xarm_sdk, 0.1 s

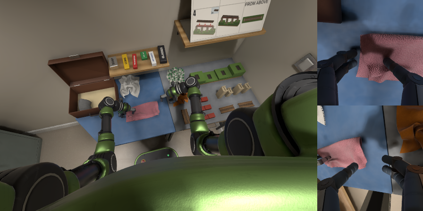R 479 -168 107, 5 34 -94, -13 -93 -34, 47, tips 0 -33 146, 12 32 147, -12 32 147. L 479 124 19, 0 -5 -100, 3 -100 5, 52, tips 0 35 145, 12 -34 146, -12 -34 147. Base. Camera 91 -15 939, 40 -10 -91, -24 -97 0
right.set_servo_cartesian([478.9, -167.8, 106.9, -159.8, 0.2, -8.0])
right.set_gripper_position(320)
right.move_thumb(0.0, -32.8, 145.7)
right.move_index(11.5, 31.7, 146.7)
right.move_middle(-11.5, 31.8, 146.5)
left.set_servo_cartesian([479.0, 123.9, 19.1, 176.9, -0.1, 1.6])
left.set_gripper_position(349)
left.move_thumb(0.0, 35.1, 145.3)
left.move_index(11.5, -33.8, 146.5)
left.move_middle(-11.5, -33.7, 146.8)
base.move(0.0, 0.0, 0.0)

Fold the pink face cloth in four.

right.set_servo_cartesian([479.0, -168.0, 106.8, -159.8, 0.2, -8.0])
right.move_thumb(0.0, -32.3, 145.7)
right.move_index(11.5, 31.4, 146.7)
right.move_middle(-11.5, 31.4, 146.5)
left.set_servo_cartesian([478.7, 123.0, 17.2, 177.1, -0.1, 1.6])
left.set_gripper_position(334)
left.move_thumb(0.0, 33.1, 145.3)
left.move_index(11.5, -31.8, 146.5)
left.move_middle(-11.5, -31.7, 146.8)
